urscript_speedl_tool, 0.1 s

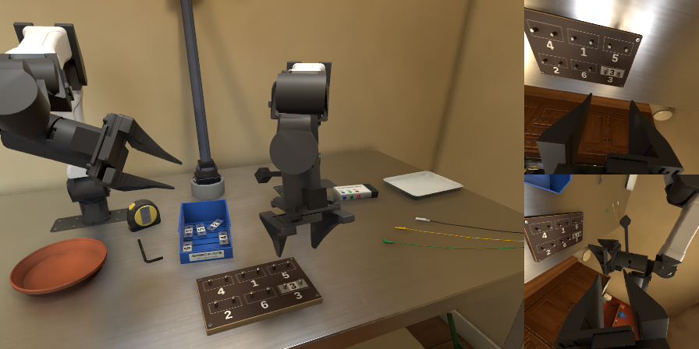R -140 176 434, 93 34 10, 24 -81 53, 37. L 57 306 431, 10 97 -24, 94 -2 33, 62. Camera 407, 0 38 93, 100 0 0

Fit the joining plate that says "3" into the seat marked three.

halt
